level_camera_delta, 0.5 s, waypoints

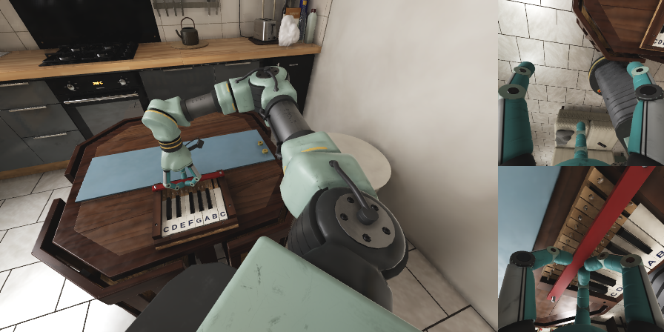R -210 487 430, 4 100 -7, 31 -8 -95, 15, tips 0 -22 132, 8 10 129, -8 10 129. L -490 212 81, 0 100 0, 56 0 83, 142, tips 0 82 147, 71 -41 147, -71 -41 147. Base. Head -56 43. Camera 1293, 0 68 73, 100 0 0

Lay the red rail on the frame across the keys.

R500506500501500501522t500495501i514505504m485505504 L500500500500500500500 B500500500
